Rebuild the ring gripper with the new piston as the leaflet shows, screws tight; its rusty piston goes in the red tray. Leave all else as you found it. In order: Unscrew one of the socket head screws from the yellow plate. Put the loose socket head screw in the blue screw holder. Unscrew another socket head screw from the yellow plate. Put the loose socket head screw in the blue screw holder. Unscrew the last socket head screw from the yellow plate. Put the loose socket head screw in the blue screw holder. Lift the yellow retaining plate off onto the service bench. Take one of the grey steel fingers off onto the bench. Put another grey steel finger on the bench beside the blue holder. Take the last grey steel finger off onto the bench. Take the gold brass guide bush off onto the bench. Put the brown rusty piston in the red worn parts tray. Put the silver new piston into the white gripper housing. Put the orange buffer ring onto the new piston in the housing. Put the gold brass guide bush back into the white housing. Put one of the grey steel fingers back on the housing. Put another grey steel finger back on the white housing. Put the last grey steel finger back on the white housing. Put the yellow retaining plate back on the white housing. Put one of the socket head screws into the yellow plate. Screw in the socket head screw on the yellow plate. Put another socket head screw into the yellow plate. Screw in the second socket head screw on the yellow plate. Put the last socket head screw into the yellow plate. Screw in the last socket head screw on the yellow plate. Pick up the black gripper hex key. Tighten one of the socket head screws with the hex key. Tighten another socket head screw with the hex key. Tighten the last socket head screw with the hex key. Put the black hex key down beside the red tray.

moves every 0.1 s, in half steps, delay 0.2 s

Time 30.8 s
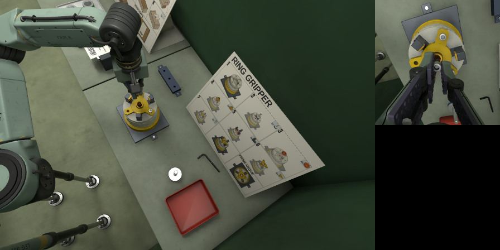C568 R476643336500600499600500507009e394616347

R556516555503610498500e550506506
R557514557503614498500e557512506
R558516559502614499500e554500501
R557516557502612499500e549492497
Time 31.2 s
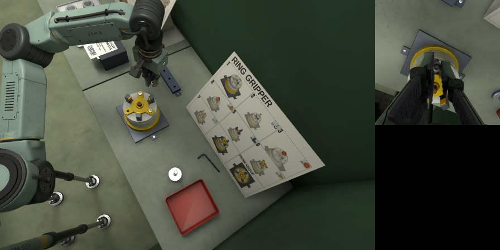C568 R488646348500600499573499431009e407621349

R550518554503612498500e541486495
R546526547502608496500e537498497
R536544537502580499500e527504498
R529564529502548499500e514510501
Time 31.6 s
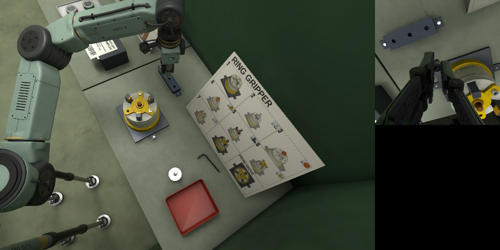C568 R500650360499600499499499400009e417619348

R517578518503520498500e500524507
R507584508501506497500e490538511
R501574502e487536510
R500552500
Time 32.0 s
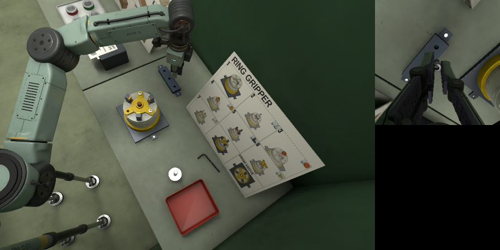C568 R505664365500600500468500405009e418624349

R499528498
hold
hold
hold
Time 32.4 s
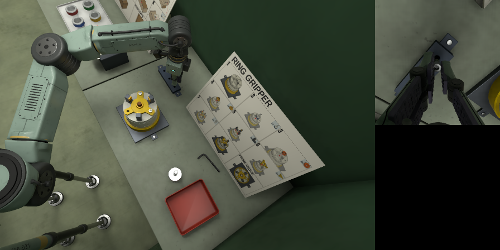C568 R505674365500600500468500405009e417628350

R500500500
R500504500
R500508500
R500510500
R500510500
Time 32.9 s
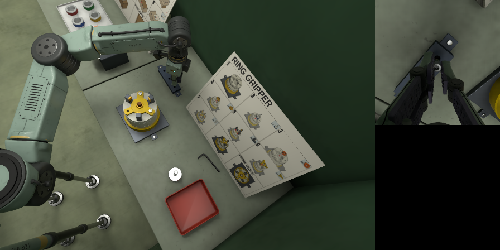C568 R505674365500600500468500405009e417629350

R500510500
R500512500
R500512500
R500510500
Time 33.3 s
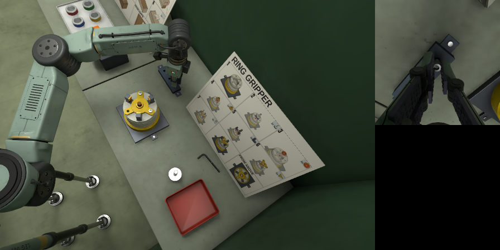C568 R505677365500600500468500405009e417630350

R500510500
R500510500
R500508500
hold
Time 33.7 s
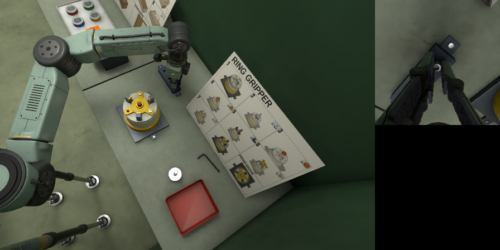C568 R505679365500600500468500405009e416631351

hold
R500504500500500500512
hold
hold
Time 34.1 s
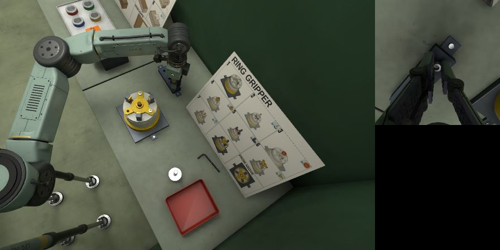C568 R505679365500600500468500405009e416631351

hold
hold
hold
R500494500
